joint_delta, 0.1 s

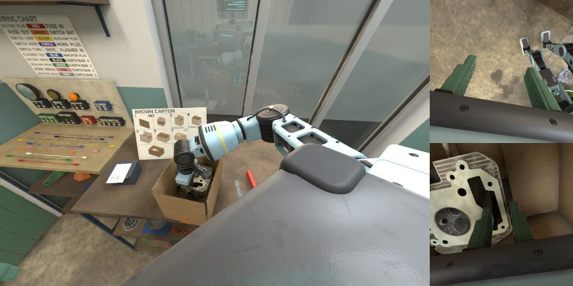R joints 88 34 -103 98 78 -71 26, 440 -156 101, 1 2 -100, -66 75 1, 25. L joints 95 64 -81 121 91 -95 28, 377 295 281, -1 -2 -100, -49 -87 2, 70. Torso joints 509. Base. Head -35 42. Camera 93 -48 662, 61 -43 -66, -57 -82 0

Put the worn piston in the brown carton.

R536511514530530469506500 L501501501501500499500500 B500500500
